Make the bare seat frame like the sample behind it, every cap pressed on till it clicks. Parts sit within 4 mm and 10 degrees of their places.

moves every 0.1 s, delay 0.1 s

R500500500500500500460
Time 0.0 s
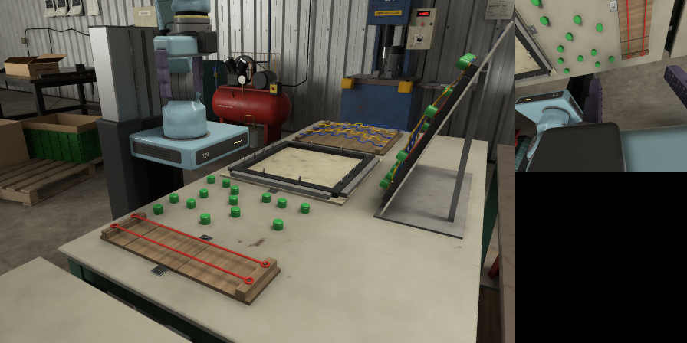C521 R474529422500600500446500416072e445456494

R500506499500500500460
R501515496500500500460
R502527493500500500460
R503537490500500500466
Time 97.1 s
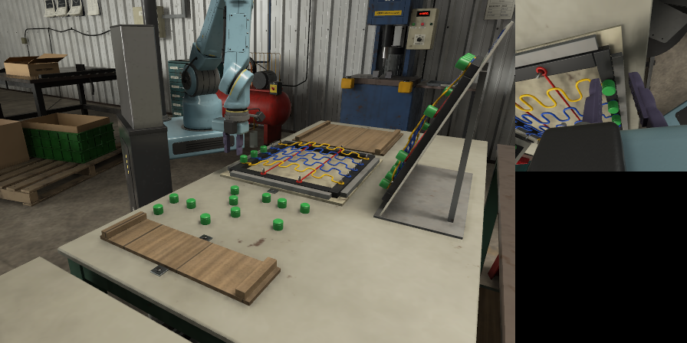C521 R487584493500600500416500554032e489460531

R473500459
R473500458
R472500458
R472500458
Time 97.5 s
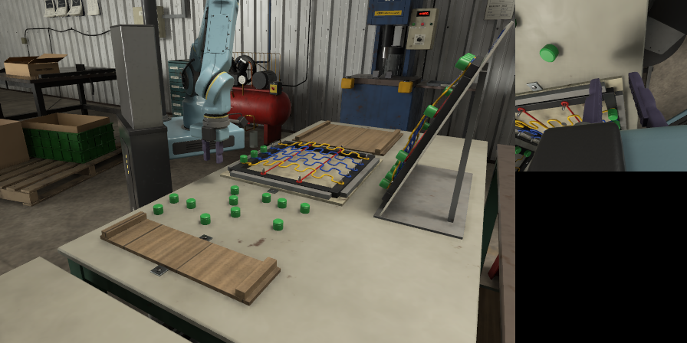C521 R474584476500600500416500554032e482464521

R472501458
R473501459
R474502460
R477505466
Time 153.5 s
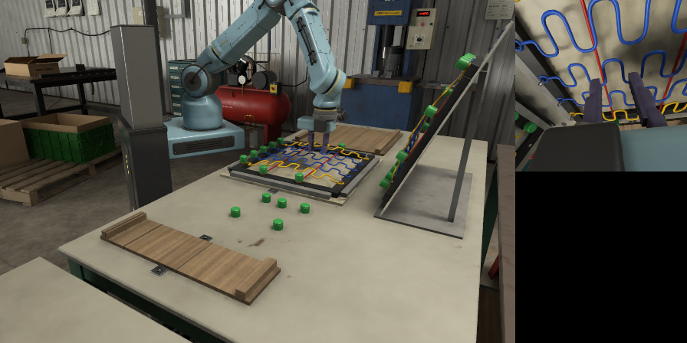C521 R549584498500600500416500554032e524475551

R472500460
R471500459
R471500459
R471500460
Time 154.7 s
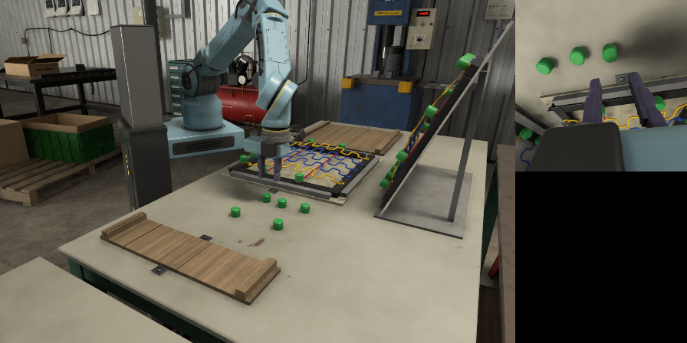C521 R512587449500600500416500554032e505487513

R498507497
hold
R500500500
hold
R500501500
R500506500
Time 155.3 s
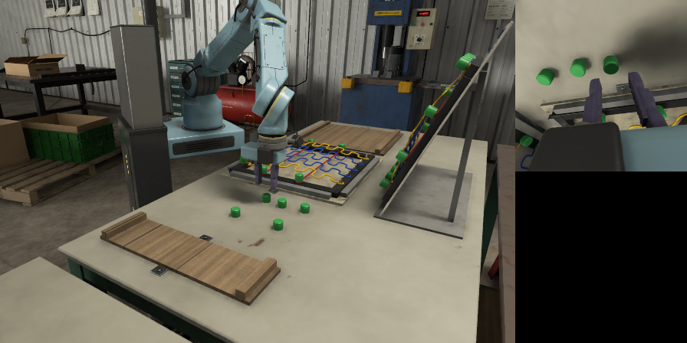C521 R511589448500600500416500554032e505488512

R500513500
R500517500
R500516500
R499513500
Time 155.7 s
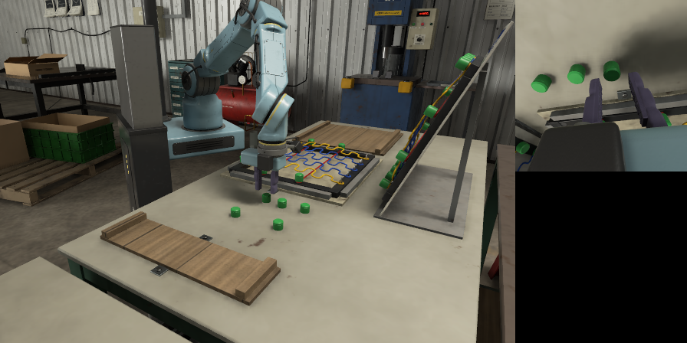C521 R511594448500600500416500554032e505491510

R499509500
R499505501
hold
hold
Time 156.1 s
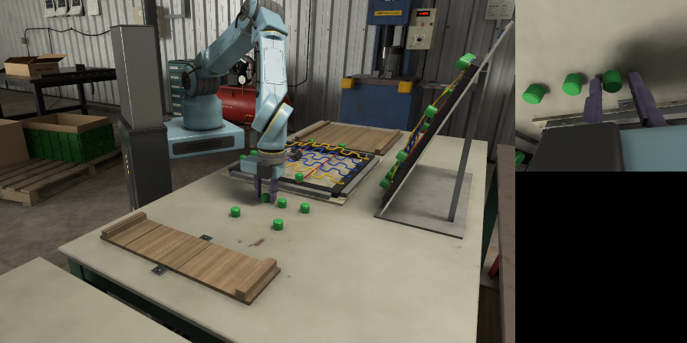C521 R511598448500600500416500554032e506493509

R500500500500500500468
hold
hold
hold
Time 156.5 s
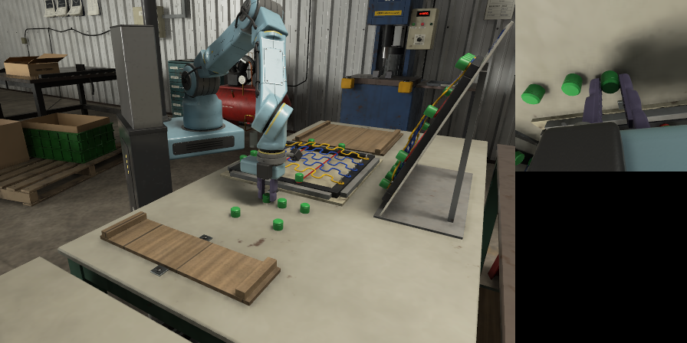C521 R511598448500600500416500554021e506493509

R500499500
R500491500
R501480500
R511470503
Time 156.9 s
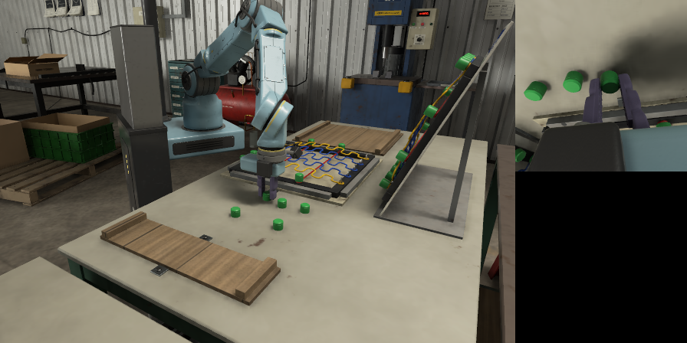C521 R511596448500600500416500554021e505492509

R523465507
R535473511
R544486513
R549496515
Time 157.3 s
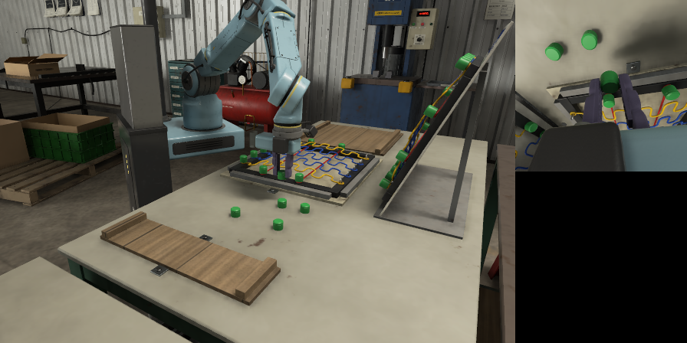C521 R525583452500600500416500554021e511486518

R550500516
R550501516
R549501515
R543502514
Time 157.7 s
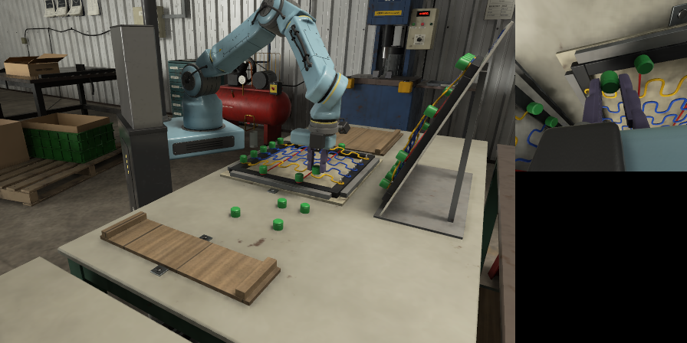C521 R545583457500600500416500554021e519490523

R536503511
R525505507
R515507504
R506506502
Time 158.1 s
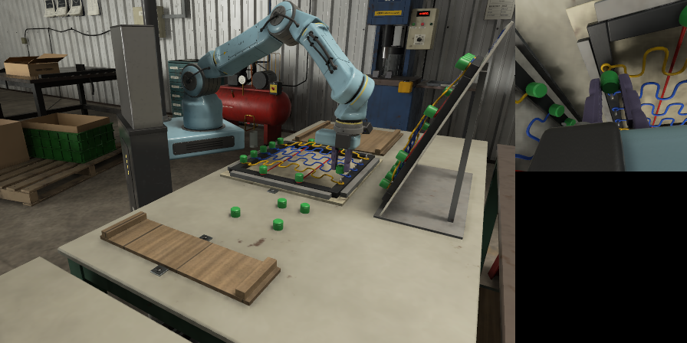C521 R558585461500600500416500554021e526496527

hold
hold
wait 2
R500502500
R500504500
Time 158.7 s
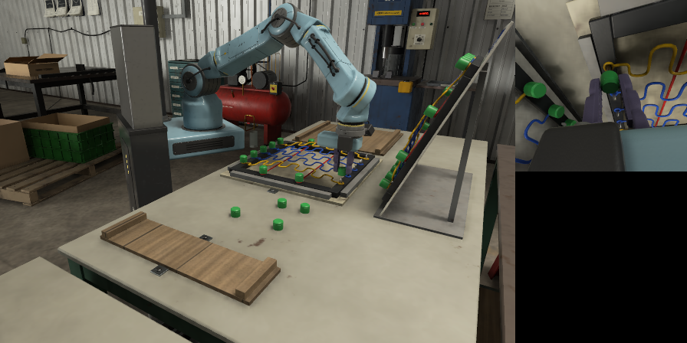C521 R559586462500600500416500554021e527498527

R500505500
R499506501
R500506501
R500506500
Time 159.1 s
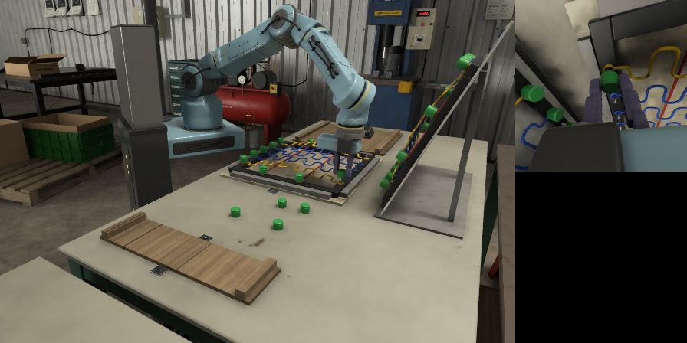C521 R559588462500600500416500554021e527499526

R500506500
R500506500
R500505500
R500505500
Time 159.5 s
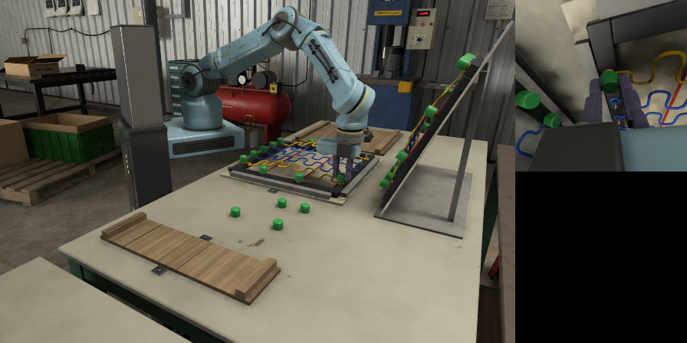C521 R559590462500600500416500554021e527500526

R500505500
R500507500
R500506500
R500503500
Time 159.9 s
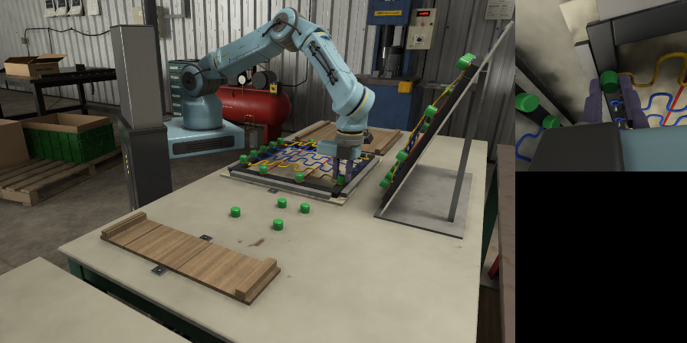C521 R559591462500600500416500554021e528501526

R500501500
R500499500
R500498500
hold
hold
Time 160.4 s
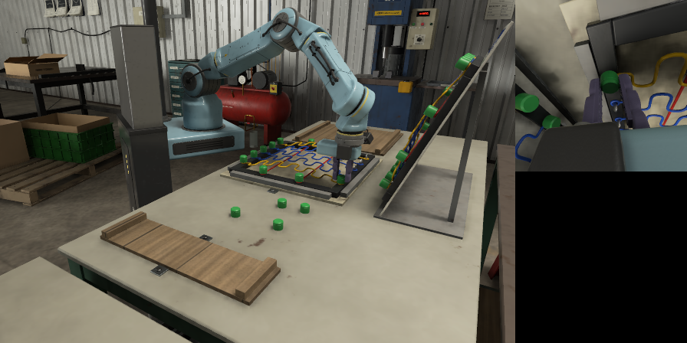C521 R559591462500600500416500554021e527501526

R500500500
hold
hold
hold
R500500500500500500511
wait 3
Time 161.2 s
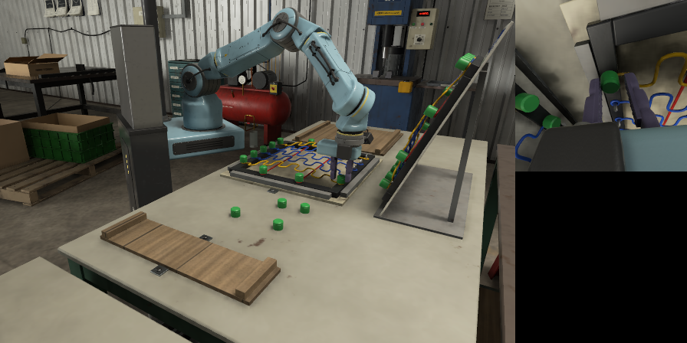C521 R559591462500600500416500554031e528501526

R500497500
R500488498
R495482492
R484484480
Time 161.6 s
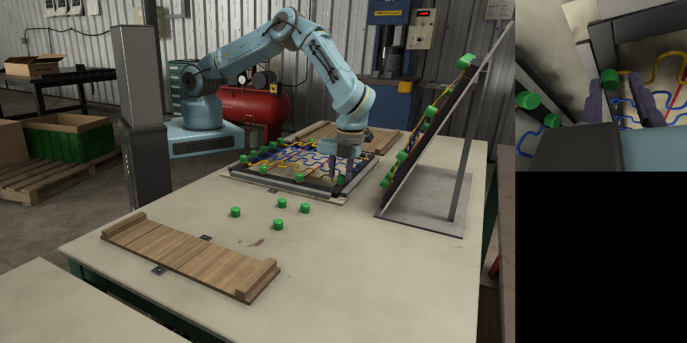C521 R559589461500600500416500554032e527500526

R474490470
R469496466
R469499466
R469501466
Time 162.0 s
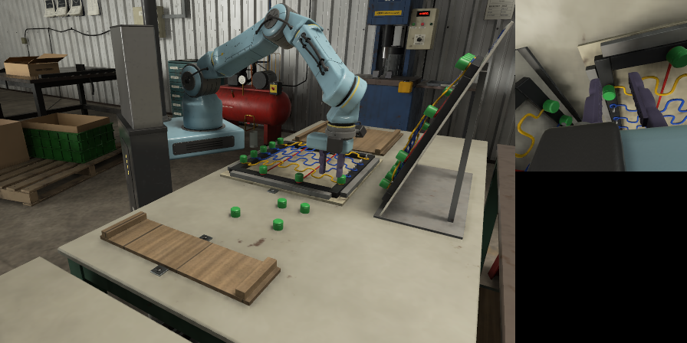C521 R549584451500600500416500554032e521499519

R471503468
R475506472
R482510479
R490511489
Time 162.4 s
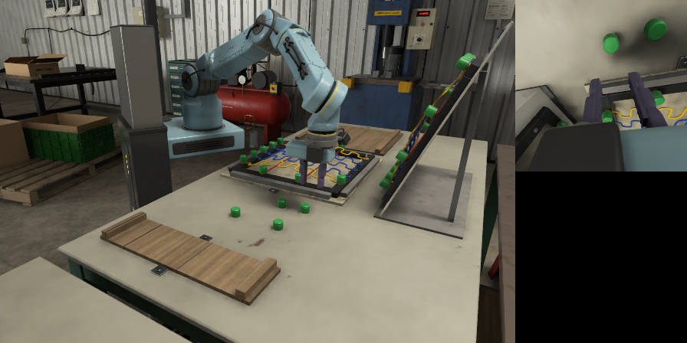C521 R536585437500600500416500554032e513503509

R494510495499500500500
R498505498
hold
hold
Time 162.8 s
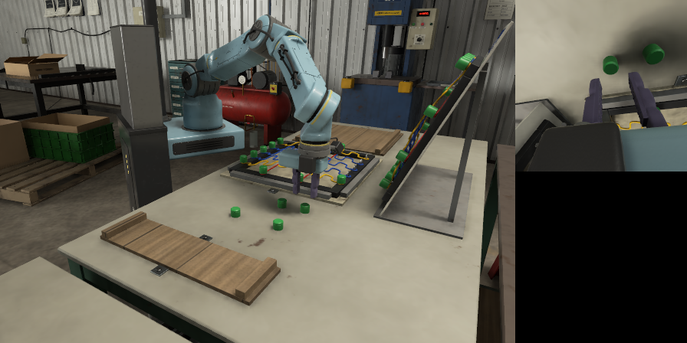C521 R533589434500600499416500554032e512506506

R501507500
R500514500
R500518501
R499516501
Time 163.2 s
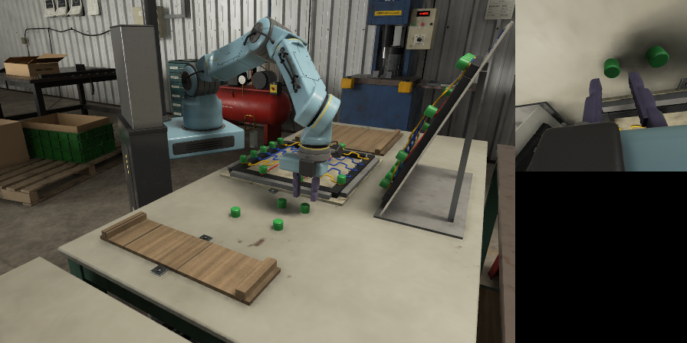C521 R533593434500600499416500554032e512509505

R499512500
R499509500
hold
hold
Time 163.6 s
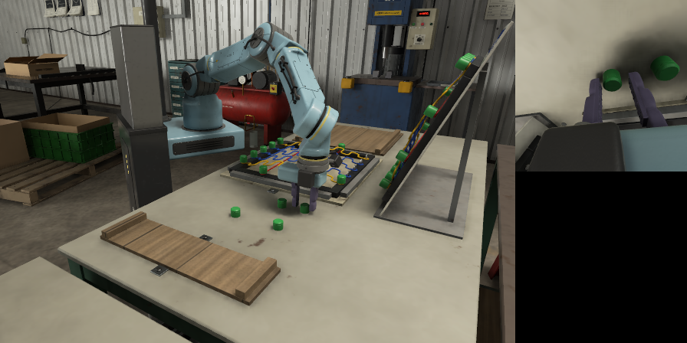C521 R533598434500600499416500554032e513511505

hold
R500500500500500500468
hold
hold
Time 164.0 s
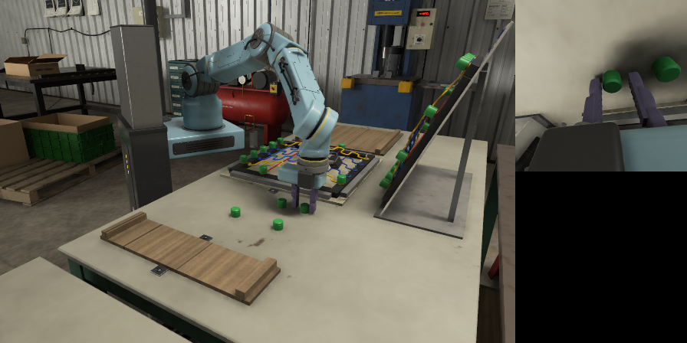C521 R533598434500600499416500554029e513511505

hold
hold
hold
R500494500
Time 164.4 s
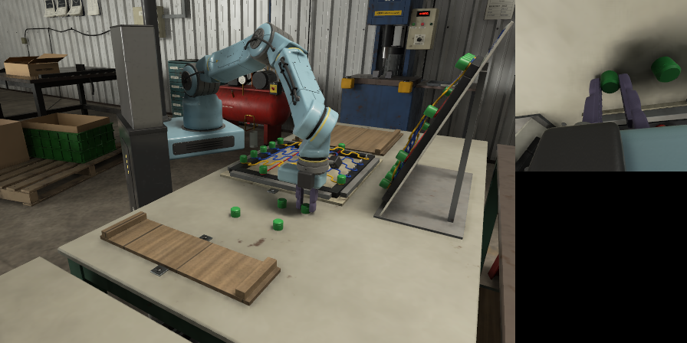C521 R533598434500600499416500554021e513511505

R500484501
R505474506
R513466515
R521469526
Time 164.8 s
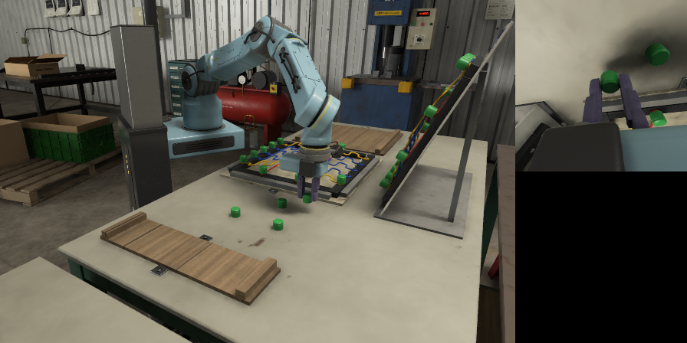C521 R535590436500600499416501554021e513507507

R527482535
R532494540
R534498541
R534499542
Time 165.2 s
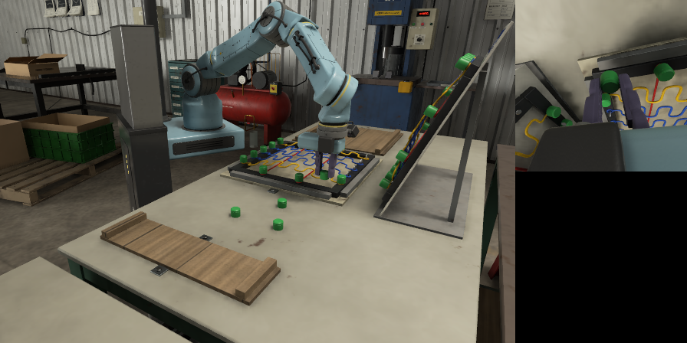C521 R547583451500600499416500554021e519497518

R533500541
R531501538
R527502534
R520504525
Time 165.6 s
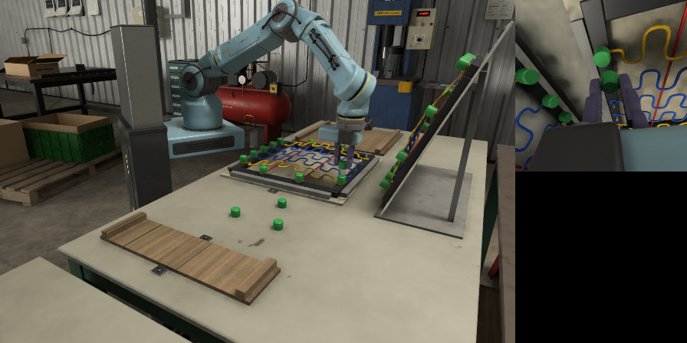C521 R562583468500600499416501554021e527494531

R512507515
R506507508
hold
hold
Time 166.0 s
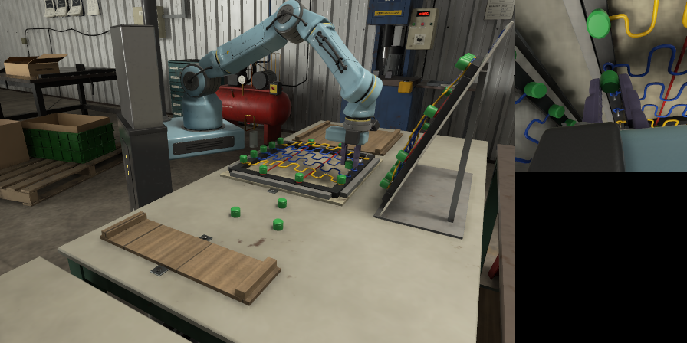C521 R567586474500600499416500554021e531495536

hold
R500501500
R500504500
R500506500
R500506500
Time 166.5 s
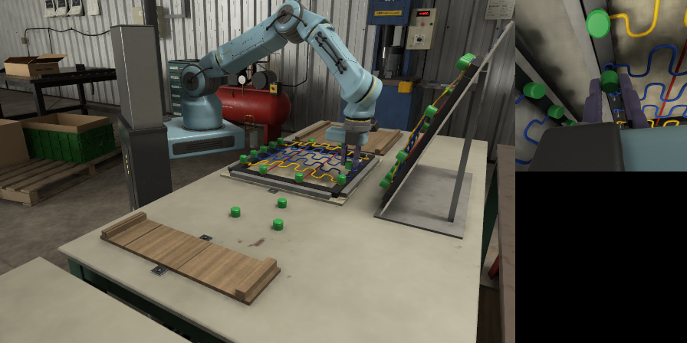C521 R567586474500600499416501554021e531495535

R500505500
R500505500
R500506500
R500506500
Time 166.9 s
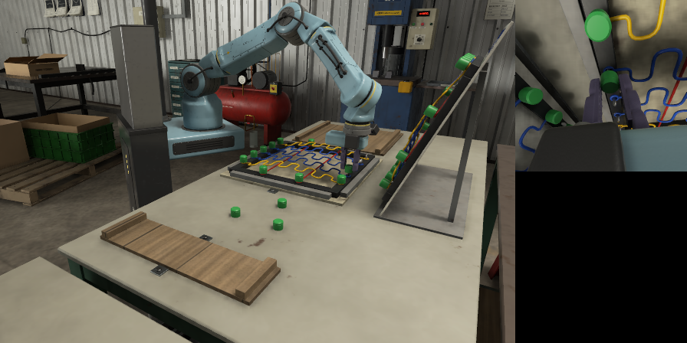C521 R567589474500600499416500554021e531497535

R500505500
R500505500
R500506500
R500507500
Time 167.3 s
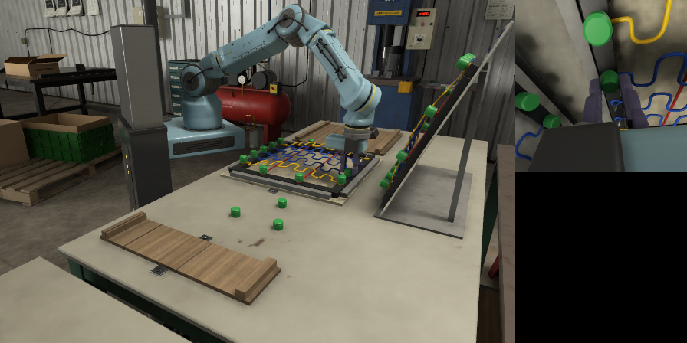C521 R567591474500600499416501554021e532498535

R500507500
R500505500
R500503500
R500501500
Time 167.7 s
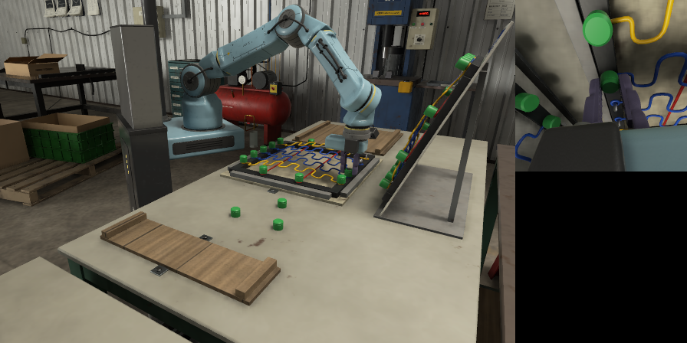C521 R567591474500600499416500554021e532498534

R500499500
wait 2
R500498500500500500511
hold
R499499500
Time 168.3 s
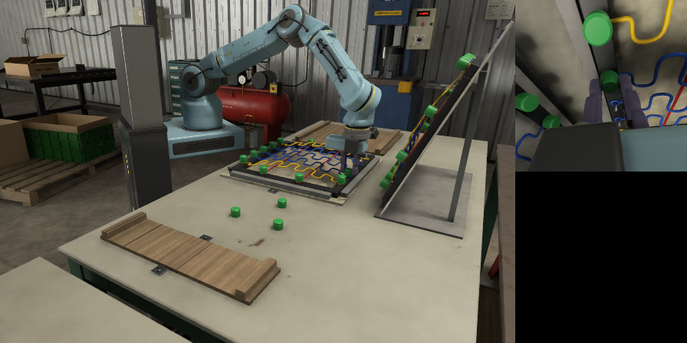C521 R567591474500600499416501554026e532498535

hold
R499495499
R498487497
R488482489
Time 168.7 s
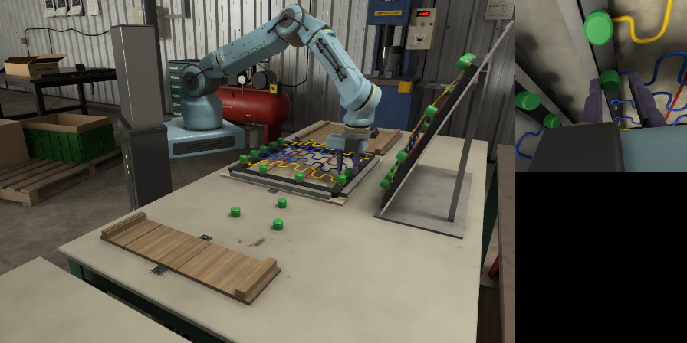C521 R567590474500600499416500554032e532497535

R472485478
R460493470
R458497468
R458499468
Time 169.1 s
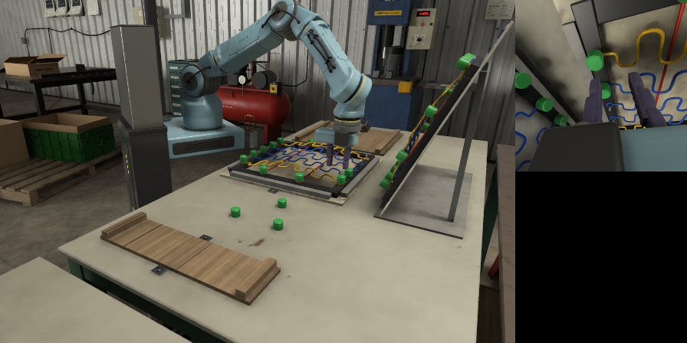C521 R556584466500600499416501554032e526493530

R458501468
R457501468
R457500468
R461502471
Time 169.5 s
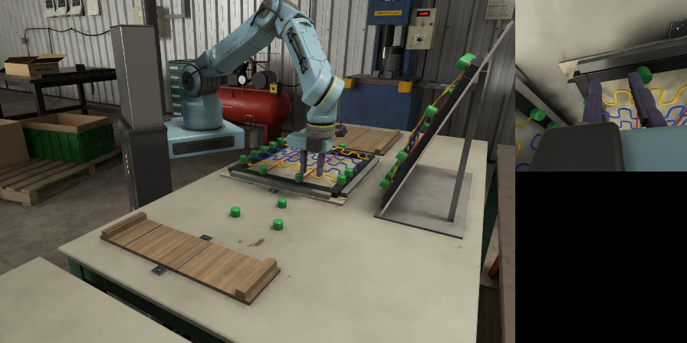C521 R537584452500600499416500554032e517492520

R467506475
R476510482
R486512489
R494510495500500500500
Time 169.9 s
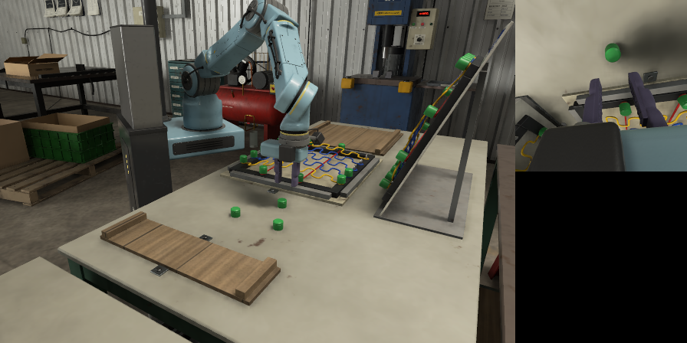C521 R522587442500600499416500554032e509494511

hold
hold
hold
R500508500
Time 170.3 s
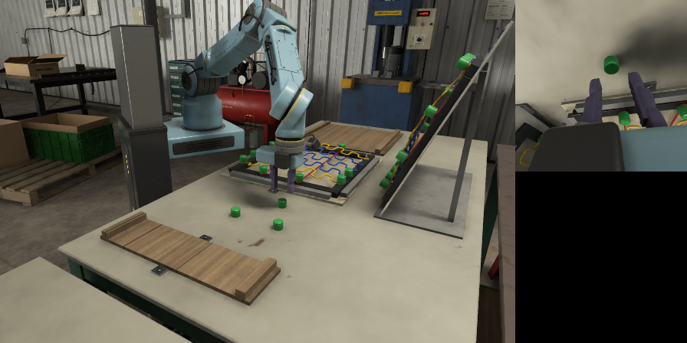C521 R520589440500600499416500554032e508496509

R500515500
R499517500
R499515501
R499513501
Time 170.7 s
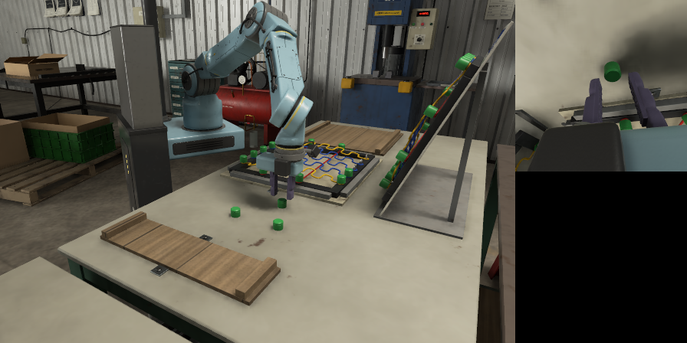C521 R520595440500600499416500554032e509499508

R499509501
R499504500
R500501500
hold
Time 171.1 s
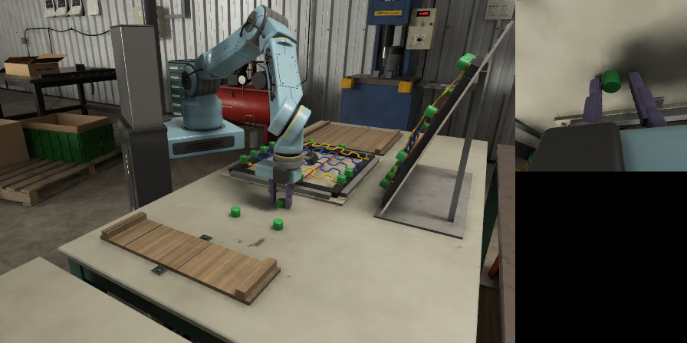C521 R520598441500600499416500554032e509501507

hold
R500500500500500500468
hold
hold
hold
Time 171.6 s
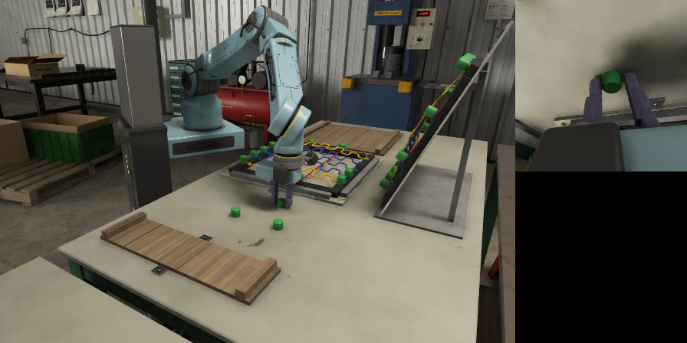C521 R520598441500600499416500554022e509501507

R500498500
R501490500
R502480501
R509469508
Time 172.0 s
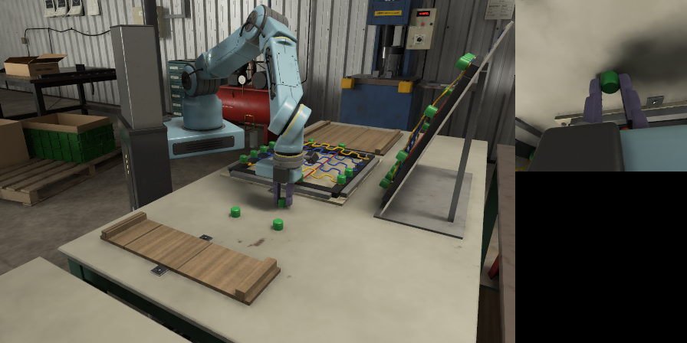C521 R520595441500600499416500554021e509498508

R517466516
R527474524
R534487529
R538496533
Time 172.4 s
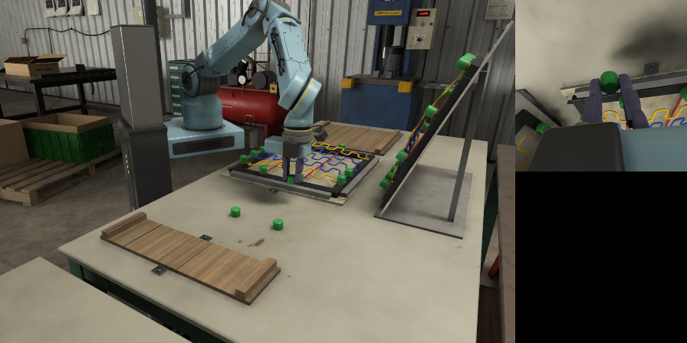C521 R527584447500600499416500554021e512491515

R537500534
R538500533
R538500533
R537500533
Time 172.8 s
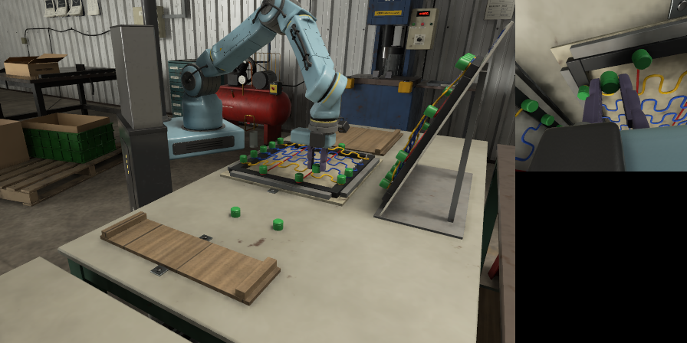C521 R547583463500600499416500554021e523489529

R537501534
R539501534
R537501532
R533501529
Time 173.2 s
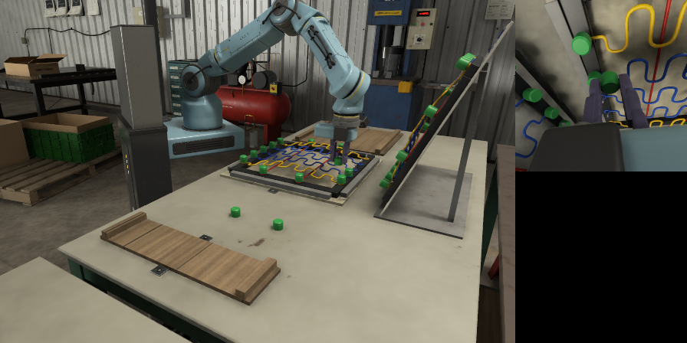C521 R561583475500600499416500554021e528490537

R527503524
R518506516
R510507509
R504505504
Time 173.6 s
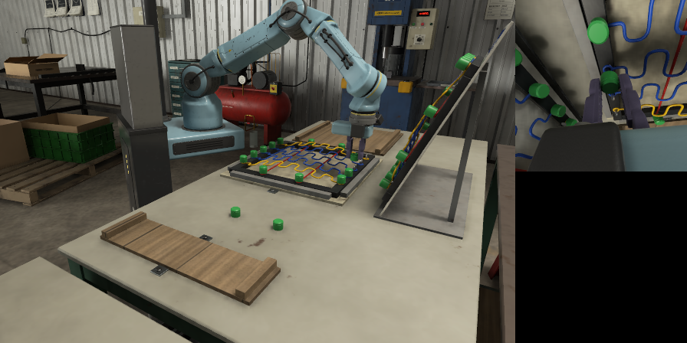C521 R574584485500600499416500554021e534493544

hold
hold
hold
R500501500
R500503500
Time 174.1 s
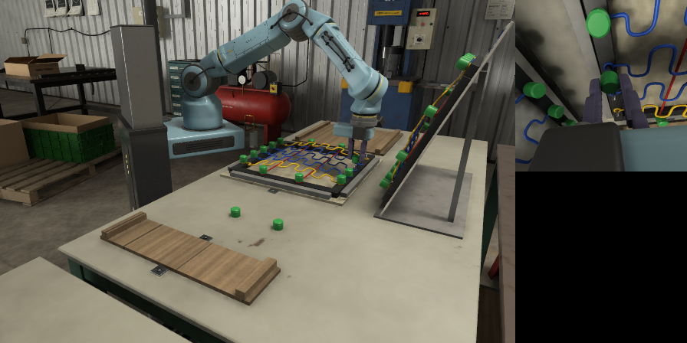C521 R575586486500600499416500554021e534494544

R500505500
R500506500
R500506500
R500506500
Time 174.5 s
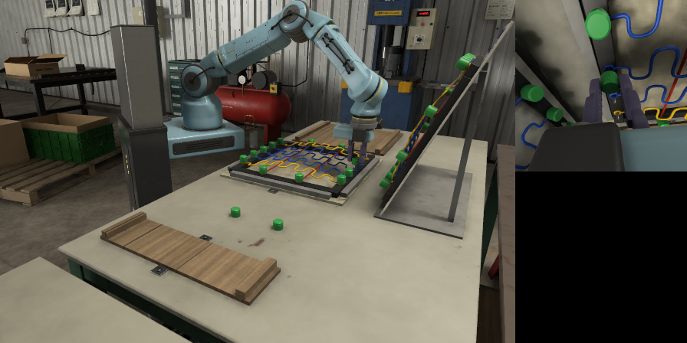C521 R575588486500600499416500554021e535495544

R499506500
R499506500
R500506500
R500506500
